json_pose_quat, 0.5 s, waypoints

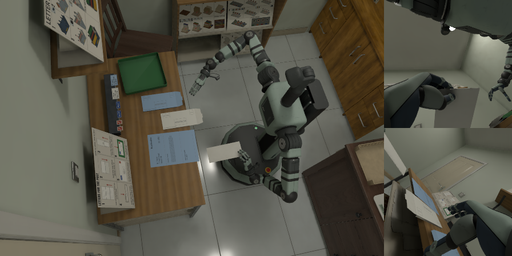R 489 -272 895, 48 41 -77, 48 61 63, 81, tips 15 -10 103, 18 90 104, 4 90 105, -11 90 102. L 293 160 853, 50 -86 -2, -1 2 -100, 0, tips 13 -40 102, 20 -51 105, 5 -50 105, -8 -36 47. Base. Camera 804 616 2589, -13 -35 -93, -98 19 7
{"right": {"position": [0.489, -0.272, 0.895], "rotation": [0.164, 0.327, 0.883, 0.294], "gripper": 0.081, "thumb": [0.015, -0.010, 0.103], "index": [0.018, 0.090, 0.104], "middle": [0.004, 0.090, 0.105], "ring": [-0.011, 0.090, 0.102]}, "left": {"position": [0.293, 0.160, 0.853], "rotation": [0.184, -0.186, 0.690, -0.675], "gripper": 0.000, "thumb": [0.013, -0.040, 0.102], "index": [0.020, -0.051, 0.105], "middle": [0.005, -0.050, 0.105], "ring": [-0.008, -0.036, 0.047]}, "base": [0.000, 0.000, 0.000]}

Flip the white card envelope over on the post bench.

{"right": {"position": [0.482, -0.248, 0.862], "rotation": [0.237, 0.279, 0.836, 0.408], "gripper": 0.054, "thumb": [0.013, 0.011, 0.104], "index": [0.018, 0.074, 0.105], "middle": [0.004, 0.074, 0.105], "ring": [-0.011, 0.074, 0.102]}, "left": {"thumb": [0.014, -0.047, 0.100], "index": [0.019, -0.047, 0.104], "middle": [0.005, -0.045, 0.103]}}
